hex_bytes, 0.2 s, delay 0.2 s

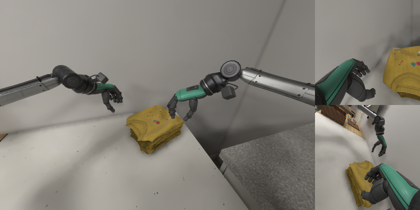R 87 280 365, -13 99 4, -96 -14 25, 32, tips 15 23 124, 21 70 126, 4 71 126, -13 71 122, -28 73 109. L -187 290 460, 23 97 9, -22 15 -96, 50, tips 15 -14 124, 21 -79 125, 4 -79 125, -13 -80 122, -28 -82 110. Base. Head -2 22. Camera 1271, 0 53 85, 100 -1 0

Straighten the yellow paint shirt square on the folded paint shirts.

8067F18007DC7F07F2AAA8008008008008008008008008008008008008008008008797DC8257BA8036CA65E7FF8118008007F08008007EC8008007EF8007FF7E9800800800800800800
